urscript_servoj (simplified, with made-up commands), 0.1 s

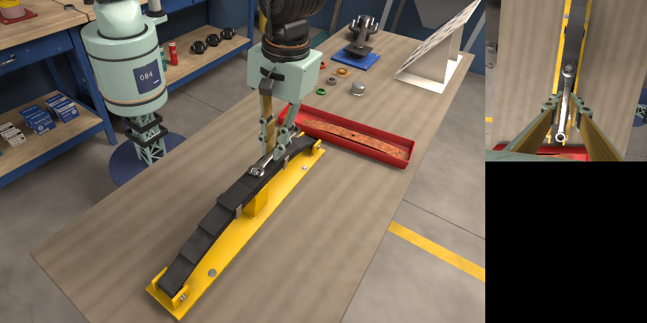R joints 13 45 83 0 52 -105, 899 -199 154, 0 0 -100, -100 -4 0, 17. Torso joints 147. Camera 1173 -673 645, -43 56 -71, 78 62 2
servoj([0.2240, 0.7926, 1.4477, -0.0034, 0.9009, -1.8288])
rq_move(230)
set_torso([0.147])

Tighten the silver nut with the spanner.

servoj([0.2215, 0.8052, 1.4184, -0.0036, 0.9177, -1.7038])
rq_move(255)
